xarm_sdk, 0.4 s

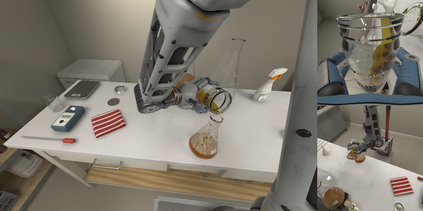R 648 43 247, 47 -84 -25, -35 9 -93, 78, tips 18 -46 146, 18 48 147, -18 50 146, -18 -47 146. Camera 264 198 528, 73 7 -68, 10 -100 0
arm.set_servo_cartesian([647.9, 43.1, 247.3, -105.1, -14.5, -146.9])
arm.set_gripper_position(527)
arm.move_thumb(18.3, -46.1, 145.6)
arm.move_index(18.4, 48.1, 146.5)
arm.move_middle(-18.4, 50.1, 146.5)
arm.move_ring(-18.4, -46.6, 146.2)

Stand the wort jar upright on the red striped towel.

arm.set_servo_cartesian([646.5, 42.1, 235.8, -108.7, -29.6, -145.6])
arm.set_gripper_position(426)
arm.move_thumb(18.3, -2.6, 133.7)
arm.move_index(18.4, -16.2, 120.6)
arm.move_middle(-18.4, -15.1, 121.4)
arm.move_ring(-18.4, 15.0, 122.2)
